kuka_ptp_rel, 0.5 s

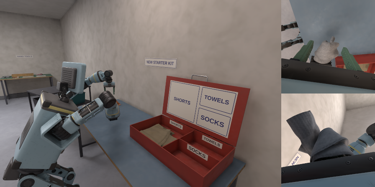R joints 154 11 -146 107 -65 -64 -172, 545 68 1085, 34 91 23, -94 33 6, 4. L joints 151 18 -92 61 114 -110 -61, 564 134 1178, 0 -1 -100, 95 -31 1, 75. Torso joints 368. Base. Camera -8 -1190 1561, 57 78 -26, 81 -59 1

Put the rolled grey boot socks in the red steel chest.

R: PTP_REL {A1 -0.02, A2 0.03, A3 -0.01, A4 -0.03, A5 -0.05, A6 0.00, A7 0.04}
R: GRIP(0.3)
L: PTP_REL {A1 -1.66, A2 -1.52, A3 0.29, A4 1.27, A5 -0.47, A6 1.92, A7 2.40}
L: GRIP(100.0)
